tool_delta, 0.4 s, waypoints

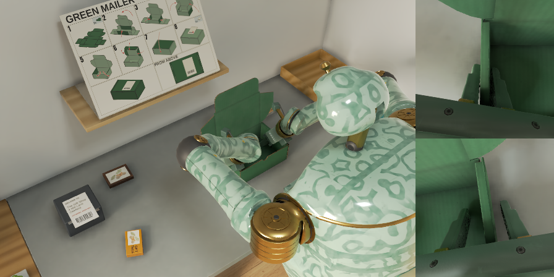R 203 1193 1197, -33 84 43, 79 -1 62, 46. L 38 1190 1078, -32 84 44, 90 13 42, 14. Base. Camera 1982, -1 70 71, 100 2 0

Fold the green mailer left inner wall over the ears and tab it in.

R500500501500500500500 L490502514502499501497 B500500500
